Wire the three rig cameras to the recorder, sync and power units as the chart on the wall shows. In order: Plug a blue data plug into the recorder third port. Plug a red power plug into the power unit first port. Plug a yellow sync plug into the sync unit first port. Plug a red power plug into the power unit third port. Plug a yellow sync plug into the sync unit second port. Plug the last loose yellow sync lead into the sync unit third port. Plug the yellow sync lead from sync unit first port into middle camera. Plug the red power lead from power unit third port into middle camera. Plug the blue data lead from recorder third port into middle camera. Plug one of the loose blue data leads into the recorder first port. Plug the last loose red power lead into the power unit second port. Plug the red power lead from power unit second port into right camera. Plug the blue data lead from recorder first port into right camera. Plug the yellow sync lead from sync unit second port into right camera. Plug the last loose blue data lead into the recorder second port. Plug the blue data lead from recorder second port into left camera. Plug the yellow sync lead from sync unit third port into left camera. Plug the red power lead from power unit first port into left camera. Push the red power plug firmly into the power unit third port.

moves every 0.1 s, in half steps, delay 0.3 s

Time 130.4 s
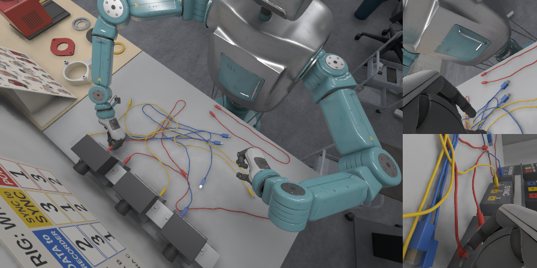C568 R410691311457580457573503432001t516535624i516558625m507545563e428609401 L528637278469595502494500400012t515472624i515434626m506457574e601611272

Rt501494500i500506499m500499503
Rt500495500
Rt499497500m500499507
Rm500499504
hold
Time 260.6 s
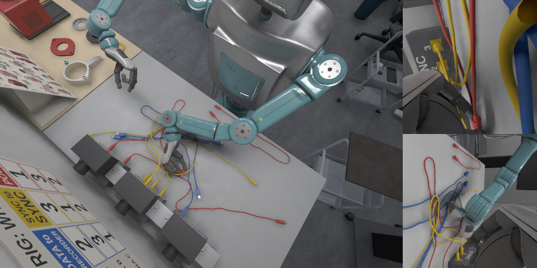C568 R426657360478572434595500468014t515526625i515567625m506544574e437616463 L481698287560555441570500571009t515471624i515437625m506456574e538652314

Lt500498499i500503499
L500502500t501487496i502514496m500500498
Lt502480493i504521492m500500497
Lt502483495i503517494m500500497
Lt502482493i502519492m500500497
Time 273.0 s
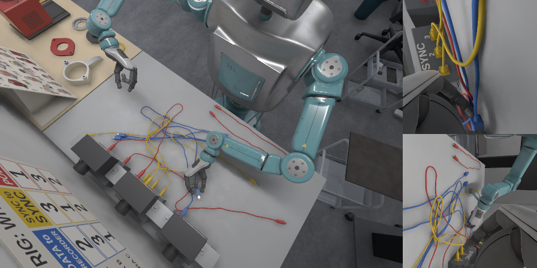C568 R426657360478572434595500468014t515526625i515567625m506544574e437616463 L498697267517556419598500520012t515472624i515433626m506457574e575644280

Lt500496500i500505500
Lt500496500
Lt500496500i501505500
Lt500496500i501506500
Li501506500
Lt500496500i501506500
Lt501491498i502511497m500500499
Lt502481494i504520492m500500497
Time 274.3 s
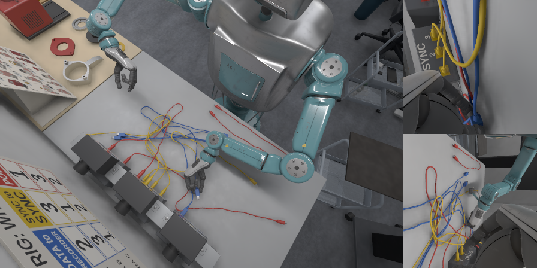C568 R426657361478572434595500468014t515526625i515567625m506544574e437616463 L498697267517556419598500520001t515465624i517441626m506457572e575644280

hold
Lm500500497
hold
Lm500500497
hold
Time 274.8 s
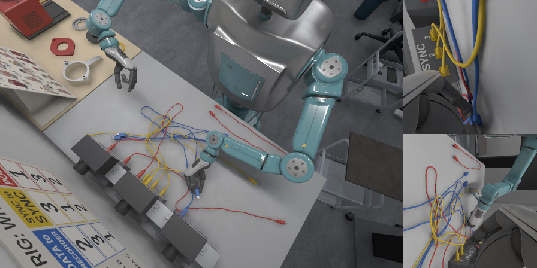C568 R426657361478572434595500468014t515526625i515567625m506544574e437616463 L498697267517556419598499520001t515465624i516441626m507457568e575645281

L499500506
L497498516m500499498
L494496526
L493490530t502481494i503520492m500499499e483498503
L492484525t501488496i501514495m500499499e484494501
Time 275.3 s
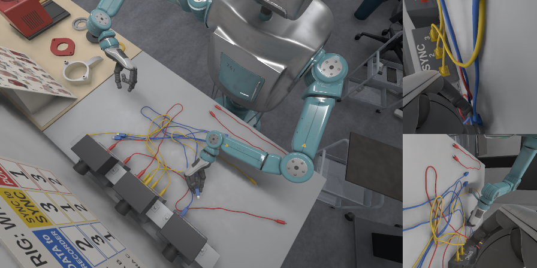C568 R426657360478572434595500468014t515526625i515567625m506544574e437616463 L498697268517556419598499520001t515465624i516441626m507457564e575645281

L496478518i501514495e489492499
L498468510e495486496
L498464504
L500476500
hold
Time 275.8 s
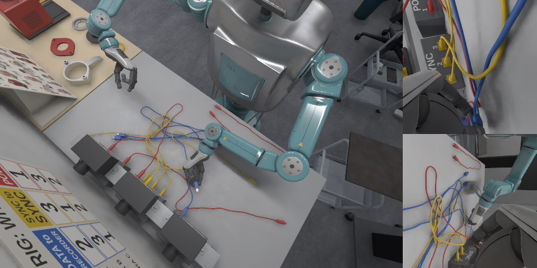C568 R426657360478572434595500468014t515526625i515567625m506544574e437616463 L497693274517556419598499520003t515466624i516441626m507455562e572644281

L500498500
hold
L500496500t502485495i503516494m500500501
L497484501498502495500t502480493i504520492
L495472502498506486500i504521492
L489466504495514473500t502479493
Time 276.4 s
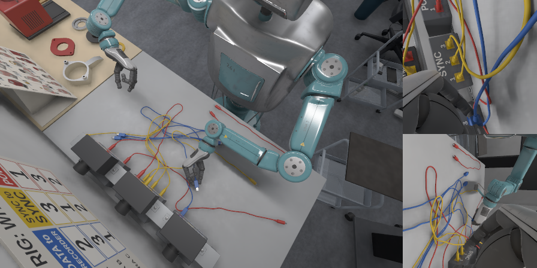C568 R426657360478572434595500468014t515526625i515567625m506544574e437616463 L497689275517556419598499520003t515466624i516441626m507455562e571642280

L487464505492520461500t503480493
L480462506488524450500t505481493
L474462508487526443500t507482494i497521491e447444510
L469462510486528440500
L464464510488528441500t509479492i500523489
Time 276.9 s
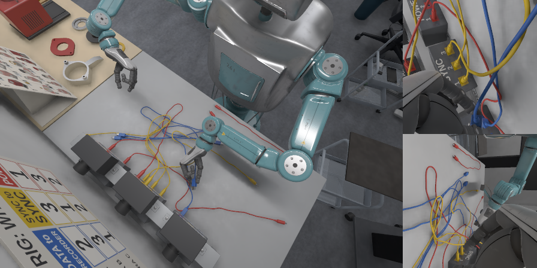C568 R426657360478572434595500468014t515526625i515567625m506544574e437616463 L495682275519549415598482511000t511464624i522442626m507455563e568636280

L461468508488528441500i504523490
L459472507486528440500t506474489i505526488
L458476504486528440500t504470487i506529486
L457478502488528441500t503466484i507533483
L455482496488528441500t503463481i508536480
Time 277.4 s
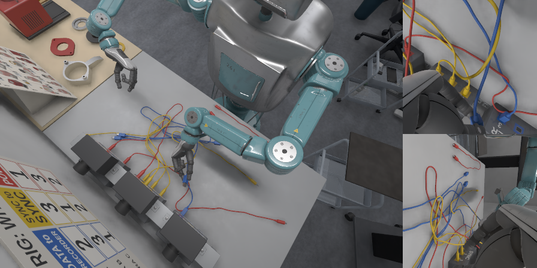C568 R426657360478572434595500468014t515526625i515567625m506544574e437616463 L486671277517528406575434494002t516466625i516442626m507455563e553623284

L455486492487528443500t504460478i509539476e457500544
L461494488489526448500e467522537
L468500483491522458500t503461478e477532529
L472502480493516472500e484530524
L478504481496508485500e489524519
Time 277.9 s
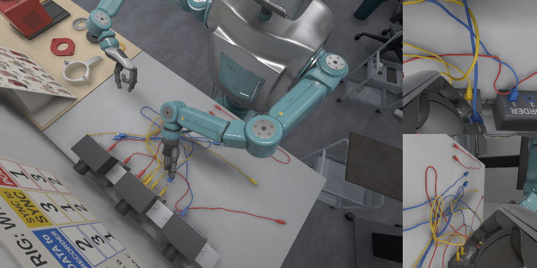C568 R426657361478572434595500468014t515526625i515567625m506544574e437616463 L474665277502510401528404491001t517465624i516442626m507455563e539617296

L488504488499504493500t503464481i508537478m500500499e493514510
L495502496t501470486i506531484
Lt500477491i505525489m500500498
Lt501480493i504522492m500500499
hold
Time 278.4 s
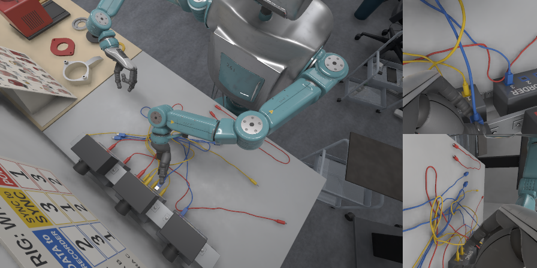C568 R426657361478572434595500468014t515526625i515567625m506544574e437616463 L467666272493507400504400493001t517465624i516442626m507455563e535624302

L499500497498500495500i504522491m500500501
L497502496496498485500e490516522
L496502498496498480500
L497502501496498480500e483520532
L498500499497498488500
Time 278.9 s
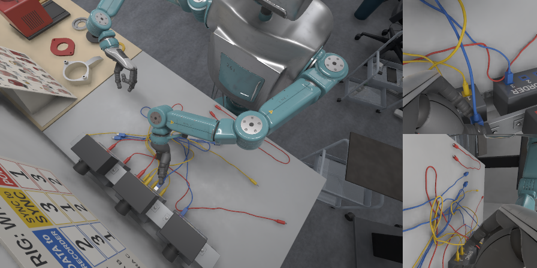C568 R426657360478572434595500468014t515526625i515567625m506544574e437616463 L467666272492506400502400494002t516465625i516442626m507455562e534624302

L500502500
hold
hold
L499500497506500507500
L497502496509500513500
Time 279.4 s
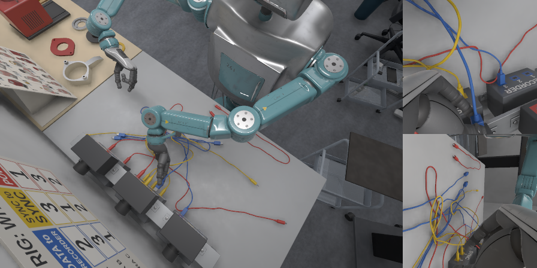C568 R426657361478572434595500468014t515526625i515567625m506544574e437616463 L466666272495504400490401496002t516466625i517442626m507455562e531628308

L496502494508500511500
L496500494
L494498493501500498500
L493498492499500497500
L494500495499500497500t501476491i503524490
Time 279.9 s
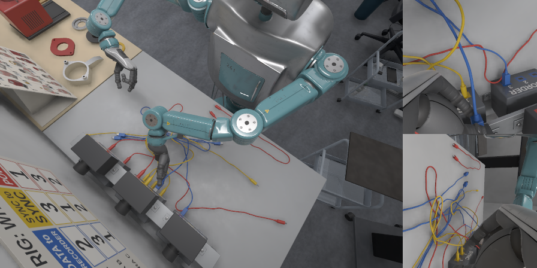C568 R426657360478572434595500468014t515526625i515567625m506544574e437616463 L466667271494509401496400492002t516466625i517442626m507455562e532628306

L497502496t501472489i504528487
Lt502469486i505531484
Lt503465484i505535481
L500502496501500498500t504460479i508540476
L496502494498500495500t504459478i509541475
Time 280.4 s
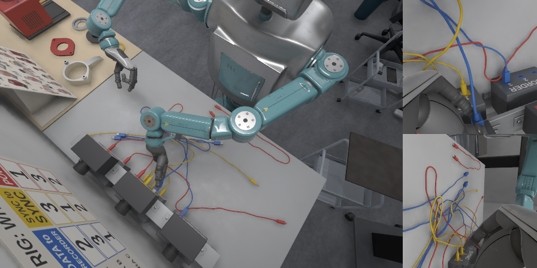C568 R426657361478572434595500468014t515526625i515567625m506544574e437616463 L465666270494509401494400492002t517465625i518442626m507455562e531627308

L494500490498500490500
hold
L496500494
hold
hold
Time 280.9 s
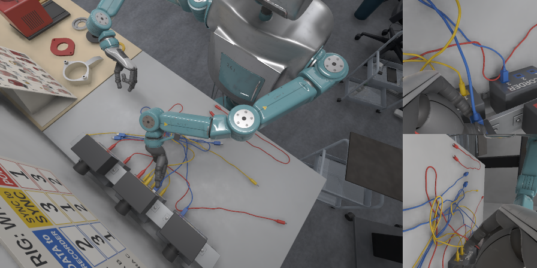C568 R426657361478572434595500468014t515526625i515567625m506544574e437616463 L464666270494508400491401493001t517465624i516442626m507455562e530627310

L494500488499500493500
L492500485499502488500
hold
L494500488499500497500
hold
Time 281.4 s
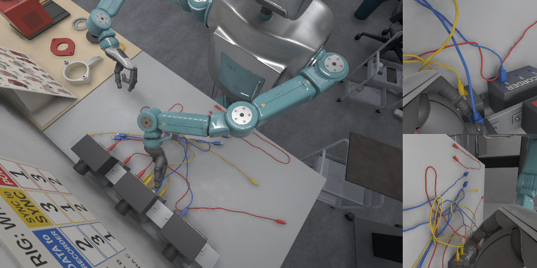C568 R426657361478572434595500468014t515526625i515567625m506544574e437616463 L464666269494508400487401493001t517464624i516442626m507455562e529627312

hold
L493500486497500496500
L492500483494502493500
L492498483494502493500
hold
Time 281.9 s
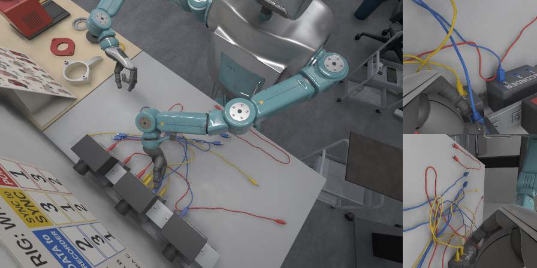C568 R426657361478572434595500468014t515526625i515567625m506544574e437616463 L463666269494508401484402493001t518464624i516442626m507455562e528627314

hold
hold
L496500489499498511500
L500500496500498520500
L502500501500498522500
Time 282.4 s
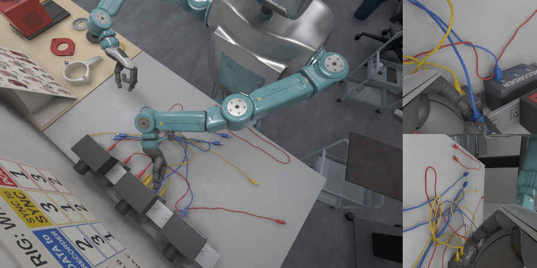C568 R426657361478572434595500468014t515526625i515567625m506544574e437616463 L463666268494507400480402495001t520464624i516441626m507455561e526627318

L503498504500498522500
L500498504499498515500
hold
hold
L500500500
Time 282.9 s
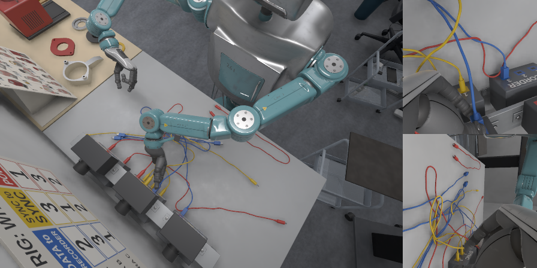C568 R426657360478572434595500468014t515526625i515567625m506544574e437616463 L464666269494506400496400494001t517464624i516441626m507454562e531628309

hold
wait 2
R492506485501504498500t500502500i500499500 L498500504
R484512473504508495500t500504499i500497499m500499500 Lt503467484i507535481m500500502
R480516464508518488500t501512497i502490497m500499498 Lt501487494i503515493m500503504
R479516459512528484500t500503500i500498500m500499500 Lt499505499i500496498m499501507
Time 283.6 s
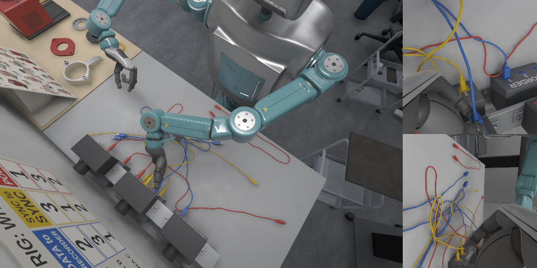C568 R426657360478572434595500468014t515526625i515567625m506544574e437616463 L464666269494506400497400494001t516464624i516441626m507454562e531628308

R476520453516538476500t501508498i501493499m500500499 Lt499509500i499492499m499501510
R472524447519544474500t501515495i502486496m500500497 L499496506t499509501i499492500m499500509
R469528443520548472500t499494501i499504501m500501501 L503484517502500501500i499494500m500500507
R467528443520550472500m500500502 L507470532506500505500t500501500i500499500m500499506
R467530443521550470500t499488503 L515458543516500512500
